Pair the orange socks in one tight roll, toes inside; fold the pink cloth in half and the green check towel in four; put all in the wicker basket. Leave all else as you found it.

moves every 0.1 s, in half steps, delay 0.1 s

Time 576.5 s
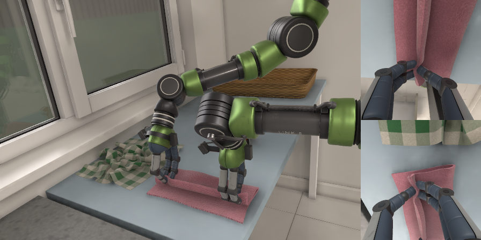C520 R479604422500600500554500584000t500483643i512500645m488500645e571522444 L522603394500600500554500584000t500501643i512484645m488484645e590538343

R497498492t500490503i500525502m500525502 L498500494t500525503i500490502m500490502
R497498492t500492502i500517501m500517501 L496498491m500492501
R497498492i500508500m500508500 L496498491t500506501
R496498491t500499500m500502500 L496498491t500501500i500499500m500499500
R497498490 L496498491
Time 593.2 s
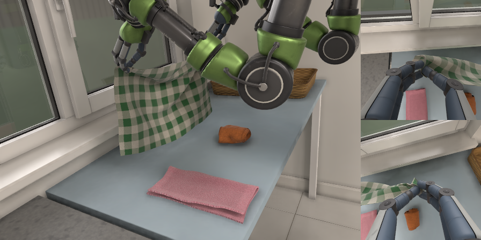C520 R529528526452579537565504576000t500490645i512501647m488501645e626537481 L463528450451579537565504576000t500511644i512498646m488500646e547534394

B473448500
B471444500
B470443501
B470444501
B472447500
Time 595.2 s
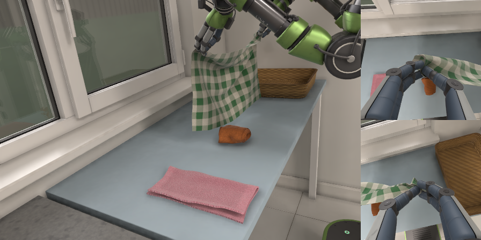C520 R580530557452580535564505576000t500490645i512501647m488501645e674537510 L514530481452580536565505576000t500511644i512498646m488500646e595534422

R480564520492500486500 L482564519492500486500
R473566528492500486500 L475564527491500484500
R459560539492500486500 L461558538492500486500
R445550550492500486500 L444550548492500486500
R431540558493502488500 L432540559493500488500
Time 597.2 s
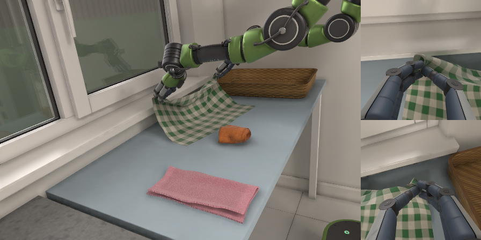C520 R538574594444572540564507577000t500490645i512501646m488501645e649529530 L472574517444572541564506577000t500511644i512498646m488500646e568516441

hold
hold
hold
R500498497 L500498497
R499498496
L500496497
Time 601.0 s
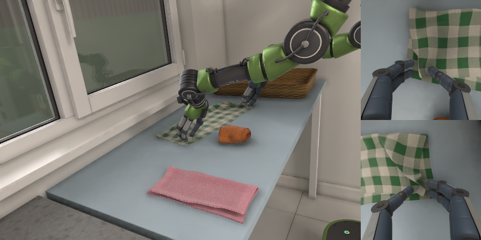C520 R566605567465591521567509574030t500476646i512523647m488523646e664536517 L494605491465591521567508574030t500524645i512477647m488477646e577524433

R512498506 L496498488
R514498509 L493496485
R517496512 L491494482
R520488513 L489486479
R520474513 L488474481
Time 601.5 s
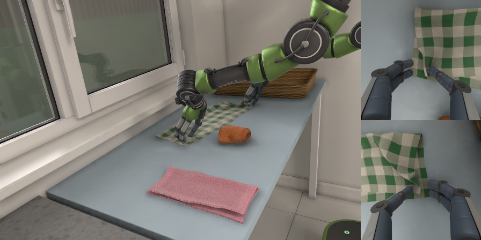C520 R569604569465591521567509574030t500476646i512523646m488523647e666536517 L492604488465591521567508574031t500524645i512477647m488477647e576524431

R513448507 L493450488
R507424502 L501426494
R498404497 L505404504
R494398492 L509396508
R491410492 L510410510
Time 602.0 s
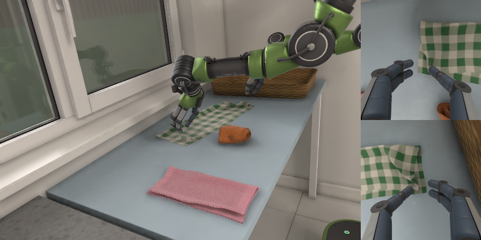C520 R569588570465591521567509574030t500476646i512523646m488523647e668536516 L492588487465591521567508574031t500524645i512477647m488477647e579526430

R494434492 L507434510
R496462495 L504462505
hold
hold
hold
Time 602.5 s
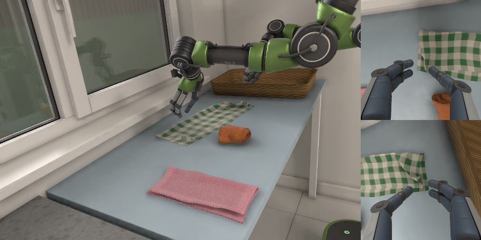C520 R568580569465591521567509574030t500476646i512523646m488523647e667536516 L493579489465591521567509574031t500524645i512477647m488477647e580526430

R507500502500502500500t500496500i500504500m500504500 L510500513t500504500i500496500m500496500
R515500506499504498500t500495500i500505500m500505500 L523500530500504500500t500505500i500495500m500495500
R527502515498506497500 L542502558498506501500m500496500
R536502520496508495500 L556502580498510501500
R542504526495510494500 L570504598497510502500
R548506526494512492500 L579504603498512501500
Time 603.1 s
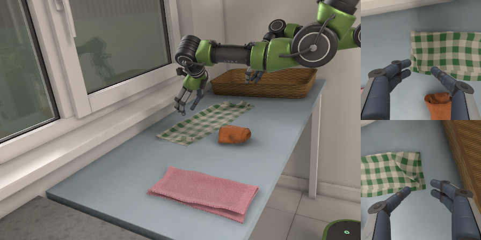C520 R573580572468592521570509571040t500471646i512528646m488528647e669537516 L499580499466591522570509571040t500529645i512472647m488472647e583527434

R549506525494512492500 L587506604498512501500
R549506525494512492500 L591506602498512501500
R550504522494512492500 L594504597498512501500
R549504521494512492500 L597504594498512501500
R549502521494512492500 L601502589498512501500
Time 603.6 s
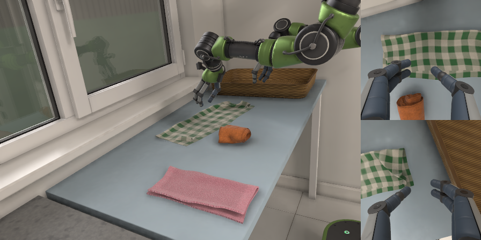C520 R583582577475595519577508564040t500471646i512528646m488528647e671537515 L518581522467592523576512564040t500529645i512472647m488472647e590528441

R549504518492512493500 L606504585500512500500
R549504518492512493500 L608502581501514502500
R549504515495512494500 L611502576501514502500
R548502514495512494500 L615502571501512502500
R548500514494512492500 L617502567500512500500
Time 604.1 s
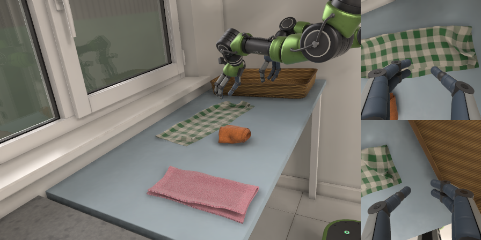C520 R594583582481597516582507556040t500471646i512528646m488528647e673537514 L542582541468591525581513557040t500529645i512472647m488472647e597528447

R550500512492512493500 L620502562501512502500
R548502511492512493500 L621502556501514502500
R550504510492512493500 L624502551503514500500
R549502508494512492500 L626502547503514500500
R549500508494512492500 L628502543503512500500
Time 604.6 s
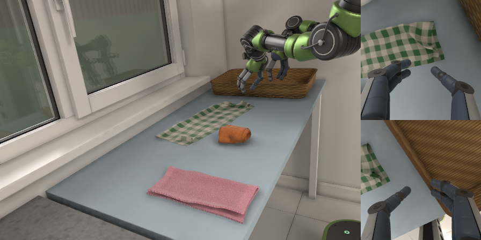C520 R605584584487599511587506548040t500471646i512528646m488528647e674537514 L568583554469591529586514549040t500529645i512472647m488472647e605528450

R548500506494512492500 L629502537503512500500
R546500505494512495500 L630500532502512499500
R548500504494512495500 L632500528503514498500
R547500502492512493500 L633500522504514499500
R548500501492512493500 L633500516504514499500
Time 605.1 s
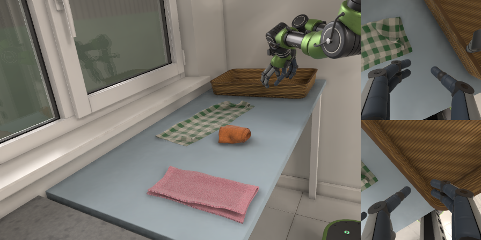C520 R616584586493599507592504540040t500471646i512528646m488528647e676537512 L597584562472590533590513541040t500529645i512472647m488472647e614529452

R546500500492512493500 L634500511504514499500
R547500499494512495500 L635498505503514498500
R544498499494512495500 L631498500503512498500
R542498498494512495500 L622498498503512498500
R533498497 L598498496503510498500
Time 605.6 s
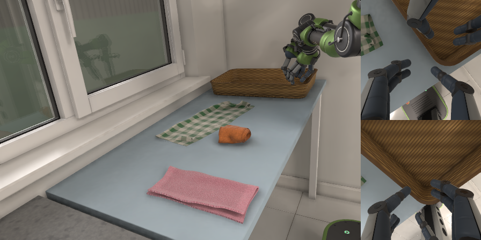C520 R626585586497600502595502531040t500471646i512528646m488528647e677537511 L626584565476590537594512532040t500529645i512472647m488472647e622529452

R523498497496506495500 L569500495502508499500
L538500496
R505498496499502498500
L504498499
hold
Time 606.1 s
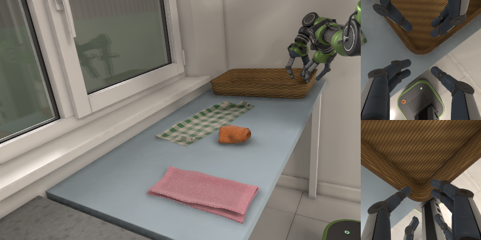C520 R630585586500600500596501527040t500471646i512528646m488528647e677537510 L638584564478589539595511528040t500529645i512472647m488472647e625529452

hold
B501500501
B503498508
B508493520
B514487535
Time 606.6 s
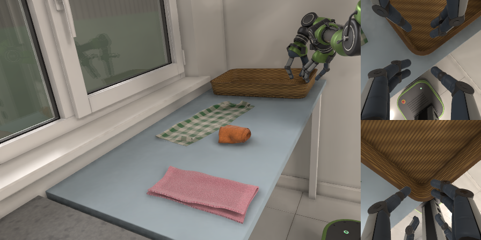C520 R626584586499600500595501530040t500471646i512528646m488528647e675537512 L634584565477589539595511530040t500529645i512472647m488472647e624529452

R498502504 B521481548
B525478559
B529475566
B531474571
B532473574
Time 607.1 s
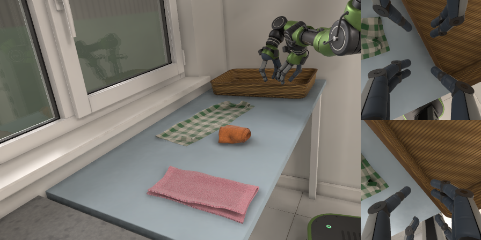C520 R590585592500600499587501550040t500471646i512528646m488528647e654537530 L603584573469590532586511550040t500529645i512472647m488472647e618529460

B530474573
B528476567
B525479559
B521482550
B515486538
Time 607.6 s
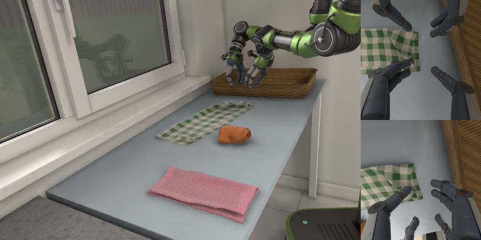C520 R551585587500600499572500569040t500471646i512528646m488528647e629537542 L568584572463590524571511569040t500529645i512472647m488472647e610529466

B509491523
hold
hold
R505496496
hold
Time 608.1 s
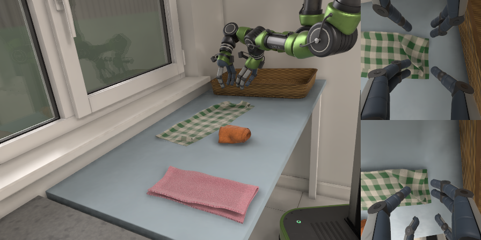C520 R545584585500600499569501572040t500471646i512528646m488528647e624537544 L563584570461589523568511572040t500529645i512472647m488472647e609529466

hold
R498504501 L498504501
R500522500 L502522499
R503546500 L504546499
R504576502 L504576499
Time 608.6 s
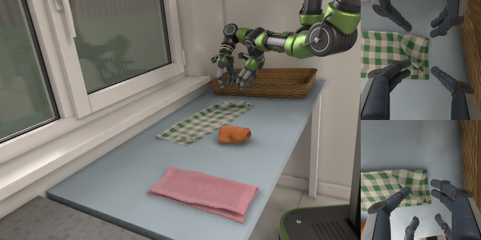C520 R545588586500600499569501572040t500471646i512528646m488528647e624537544 L563588571462590523568511572040t500529645i512472647m488472647e608529467

R504594502 L504596502
R502592503502502499500 L503594500
R501576502 L502578499
R501552502 L502552499
R502534499 L502534499502502499500
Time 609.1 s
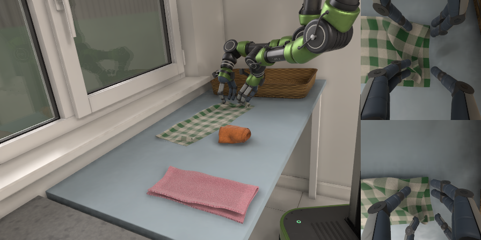C520 R545606586501600500570500571040t500471646i512528646m488528647e623537545 L563606571462590522568511572040t500529645i512472647m488472647e607527471

R503516498 L503516498
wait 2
Lt500502501
Lt500503501m500501500
Rt500503500i500496500m500496500 Lt500498501i500504500m500504500
R502506496t500504500i500495500m500495500 L500512493t500497501i500505500m500505500
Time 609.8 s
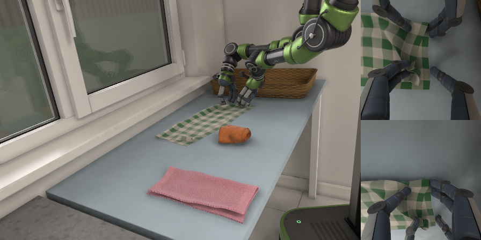C520 R545607586500600500570500571039t500471645i512528646m488528646e623537545 L563606572462589524569510572039t500527645i512472647m488471646e606526472

R499506496 L498512491i500505500
R498506494t500504500i500496500m500495500 L497512490t500496500i500505500m500505500
Rt500504500i500496500m500495500 L496512488t500495500i500505500m500505500
R498506494i500496500 L496512488i500505500m500505500
R498506494t500504500i500496500m500495500 L496512488t500495500i500505500m500505500
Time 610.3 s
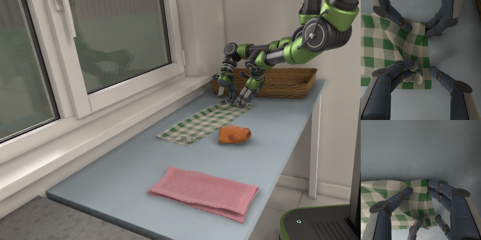C520 R545607586500600500570500571029t500476645i512521646m488522646e623537545 L563606571462589524569510572029t500524645i512480647m488476646e606526472

R498506494t500503501i500496500 L497510490t500496500i500505500m500504500
Rt500503501i500496500m500496500 L497510490t500496500i500505500m500504500
R499506496t500503501i500496500m500496500 L497510490t500496500i500505500m500504501
R499506496t500504500i500496500m500495500 L497510490t500496500i500505500
R498506494i500496500 L497510490t500496500i500505500m500503501
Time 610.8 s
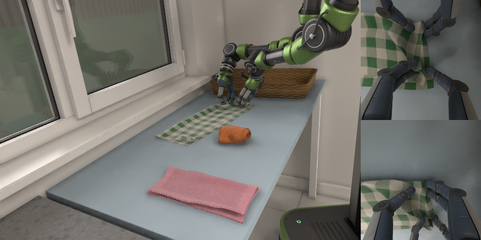C520 R543607585500600500570500572018t500481645i512516646m488517646e623537545 L562606570462589524569511572017t500518645i512487647m488482646e606526471

Rt500504500i500496500m500495500 L497510490t500496500i500505500m500503501
R501506494t500503501i500495500m500495500 Lt500496500i500505500m500503501
R501506494t500503501 L498510491t500496500i500505500
R501506494t500503501i500495500m500495500 L498510491t500495500i500506500m500498501
Rt500499500i500495500m500494500 Lt500495500i500506500m500497501
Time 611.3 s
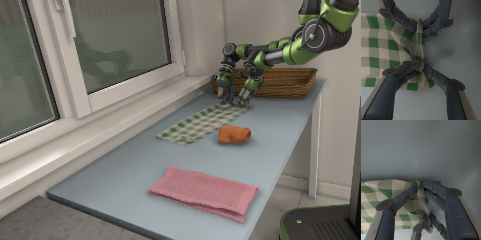C520 R543607584500600500570500572008t500486645i512510647m488512647e623537545 L561606570462589523569511572007t500513645i512493647m488486645e606527471

Ri500495500 Lt500495500i500506499
Ri500495500m500493499 Lt500495500i500505499
Ri500494500m500493499 Lt500496500
R498504494t500499500i500494499m500493499 L501508492t500492496i500509496m500503500
R492496486i500495499m500493499 L492500483t500485492i500515493m500509498
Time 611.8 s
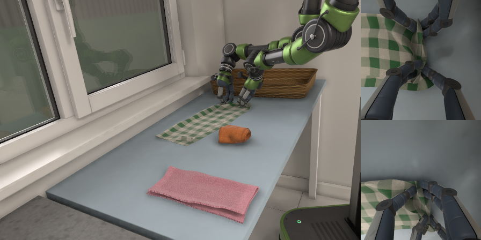C520 R543607584500600500570500571006t500484645i512504647m488510647e623537545 L561606570462589524569511572003t500510646i512495648m488485645e606527470

R482484476m500493499 L482486473t500480489i500520490m500513496
R467460460m500492499 L466464458
R452438446t500503499i500497499m500495498 L453440445
R443422435t500511496i500492496m500491495 L442424434t500488494i500515493m500503499
R437416430t500517493i500487493m500487493 L437416427t500490496i500514494m500501500
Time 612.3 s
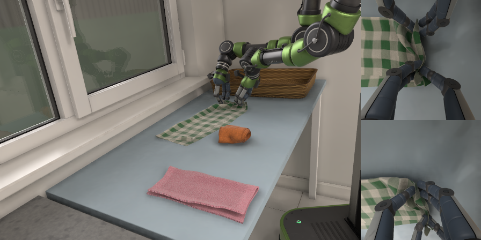C520 R536600577501600500570499572002t500483645i512501647m488504647e622537545 L554600562462590524569510572000t500507644i512495648m488492644e606530462

R431414427t500519492i500485492m500486493 L431416427t500488495i500515493m500502499
R430418425t500518492 L429420423t500486493i500517492m500504498
R426428420 L425430421t500485492i500519491m500506497
R424442417 L423444415t500483491i500520490m500508497
R418460412 L419460411
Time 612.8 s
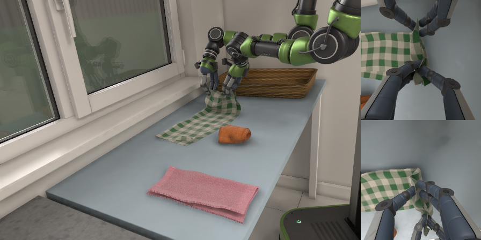C520 R522585563501600500570499571000t500485645i512501646m488503646e615537546 L540584548462590524569510571000t500507644i512495648m488491644e604532456

R415476409 L415476409t500485492i500519491m500506498
R413492406 L413494406t500490495i500514493m500502499
R413506406 L411508407t500493497i500512495m500499500
R414522407 L414524407
R418534412 L416536410
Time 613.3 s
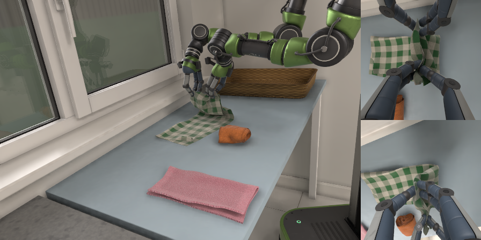C520 R501581541501600500570499571000t500485645i512501646m488503646e597533544 L519580526462590524569510571000t500507645i512495648m488490644e597532450

R421550417 L422552414
R426560420 L425562419
R435572429 L435572429
R443574438 L443576438t500491496i500514494m500502499
R456570453 L458570452t500489495i500515493m500504499
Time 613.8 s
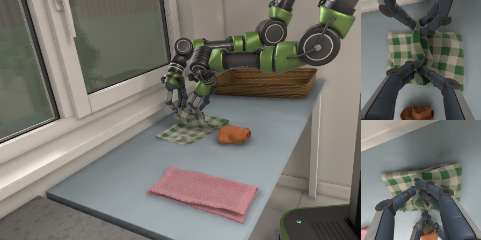C520 R485593524501600500570499572000t500485645i512501646m488503646e581525539 L502593509462590524569510571000t500507645i512495648m488490644e588529447

R469560466 L470560465t500487493i500516492m500505498
R484542479 L484542479t500485492i500518491m500506497
R494526489 L493528488t500484491i500519490m500507497
R499512496 Lt500489495i500515493m500503499
Lt500493497i500512495m500500501
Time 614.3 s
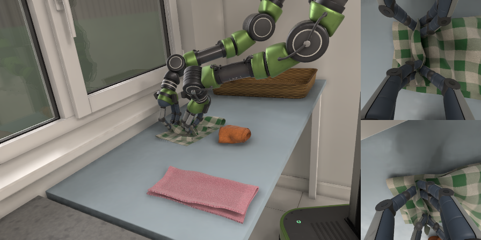C520 R479604518501600500570499572000t500485645i512500646m488503646e573520537 L496604503462590523569510572000t500506644i512495648m488491644e583526447

Rm500486493
L502500499
hold
Rt500517492m500487493
R502500499t500511495i500494496m500495496 Lt500499498i500504496m500497500
R500500497t500500499i500511499m500509499 L500498497t500510500i500491498m500491501
R498500494t500491501i500521500m500519500 L499498496t500517501i500482499m500487502
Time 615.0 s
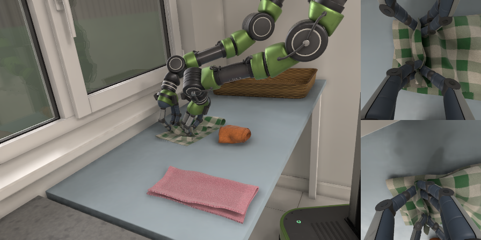C520 R479605518500600500570500571001t500485644i512501646m488504646e572520537 L496605503462590523569511572000t500507644i512495648m488489645e582526447

R497498492t500489502i500523501m500520501 L495498494t500517502i500481500m500488502
R494498492i500516501m500514501 L494498492t500510501i500487500m500493501
R496498491i500507501m500506501 L494498492i500495500m500497500
R494496492t500499500m500501500 L494498492
R493496490 L493498490
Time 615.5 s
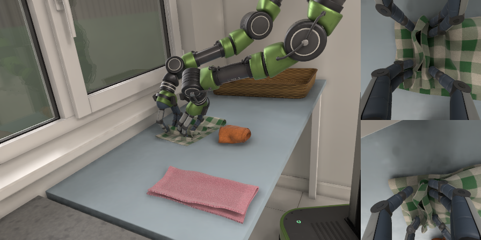C520 R477605516501600500570499572032t500475646i512524647m488524647e570518536 L495605501462590523569510572032t500525646i512476647m488476647e581525447

R492496489 L490498487
R489498486 L488498484
R485498481 L484496479
R480494477 L480496477
R479494473 L478496474
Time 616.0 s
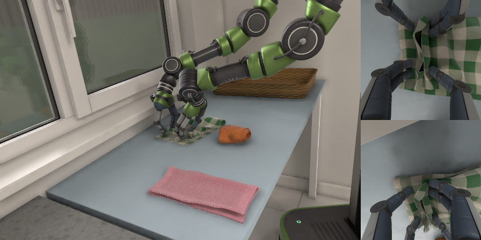C520 R474605514501600500570500572032t500475646i512524647m488524647e565513534 L492604498462590523569510572032t500525646i512476647m488476647e578524446

R478492474 L478494474
R481486475 L479486476
R484472479 L484474479
R493450488 L493452488
R500430497 L499432496
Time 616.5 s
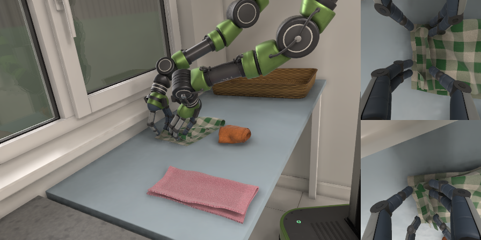C520 R469602508501600500570499572032t500475646i512524647m488524647e559507532 L487602493462590523569510571032t500525646i512476647m488476647e576523445

R511412504 L506414505
R516400511 L510400510
R514408512 L512410509
R510428510 L509428506
R506456505 L505458504
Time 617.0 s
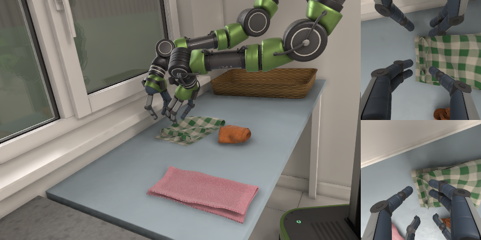C520 R470583510500600500570500571032t500475646i512524647m488524647e569516533 L488583494462589523569511572032t500525646i512476647m488476647e580525444

L504480502
hold
L503498500
hold
hold
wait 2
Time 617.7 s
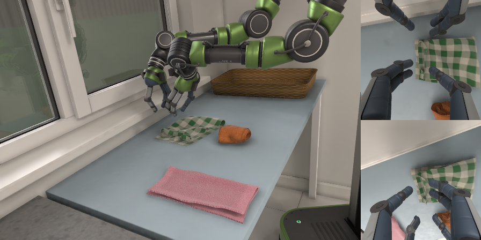C520 R471580510500600500570500571032t500475646i512524647m488524647e569517534 L489580495462590523569511572032t500525646i512476647m488476647e581526444

R503496500 L503498500
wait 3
R512502493500498500500t500494500i500505500m500506500 L503498485500494500500t500505500i500494500m500494500
R525506483t500486500i500514500m500514500 L505498464500490497500t500510500i500490500m500490500
R546512468500496500500t500479500i500521500m500521500 L508498431501480494500
R562516455500494500500t500475500i500525500m500525500 L512496403501472492500
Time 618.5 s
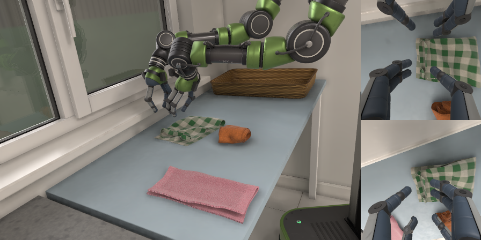C520 R473580508500600500569500572050t500466646i512533647m488533647e572519533 L489580491462590522566510574045t500532646i512470647m488470647e583527442

R576518447500494500500t500480500i500520500m500520500 L521496383500466490500
R583518444500494500500i500512499 L527494374500464490500
R590516446500494500500 L536492372500462487500
R595514450500492500500 L541492373500460487500
R599512455500492500500 L551490376500460487500
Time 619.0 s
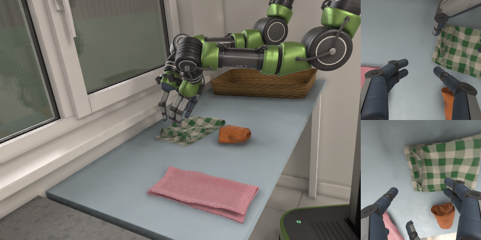C520 R490584497500600500566500575096t500443646i512556647m488556647e587528531 L494579465465593513546505589051t500535646i512466647m488466647e593532433

R601510458500492500500 L557488381500460487500
R604506461500492500500 L565486385502460486500
R607502466499492498500 L573484389502460486500
R611498471499492498500 L581482395502460486500
R612496475499494498500 L586480402503458485500
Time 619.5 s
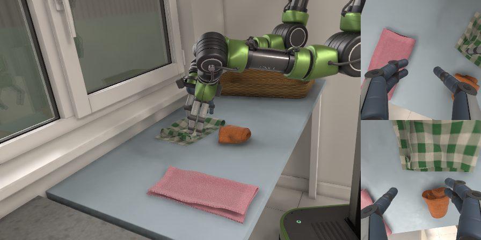C520 R512586488500600500561500579096t500443646i512556647m488556647e606535533 L507576439472596505517500599052t500535646i512466647m488466647e607536428

R611492481500494500500 L588478410503460485500
R603490487500494500500 L588478420502462486500
R584490491500494500500 L572480440500470487500
R562492495 L554486459500478490500
R534494499 L530492480
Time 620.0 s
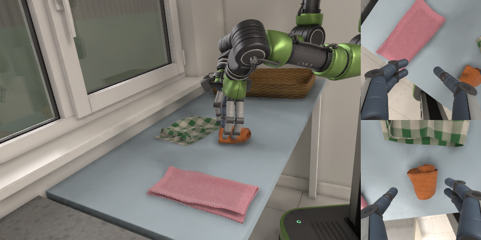C520 R534584484500600500557500582096t500443646i512556647m488556647e621537538 L525572421481598501489497599052t500535646i512466647m488466647e618537429

hold
L504498499
hold
hold
R501518502
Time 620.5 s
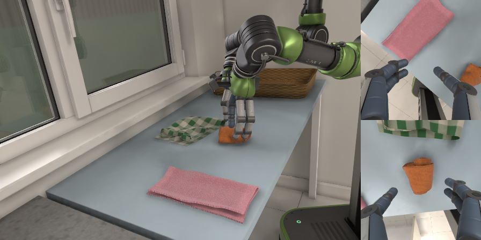C520 R536584484500600500557500582096t500443646i512556647m488556647e623537539 L528571419483599500486497599052t500535646i512466647m488466647e619537429

R500536503
R500560503
R498570504
R500570503
R501560502
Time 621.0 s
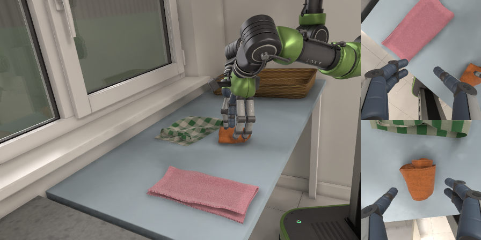C520 R536594484500600500557499582096t500442646i512556647m488556647e623537539 L528571419483599500486497599052t500535646i512466647m488466647e619537429

R503552500
R503546500
R501538502
R500528500
R501516502
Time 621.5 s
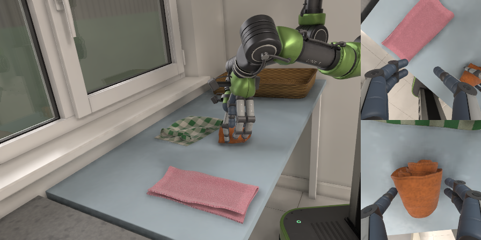C520 R536605484500600500557500582096t500442646i512556647m488556647e622537538 L528571419483599500486497599052t500535646i512466647m488466647e619537429

hold
R503502500
R503500500
hold
Rt500503500i500496500m500497500
Rt500511500i500488500m500489500
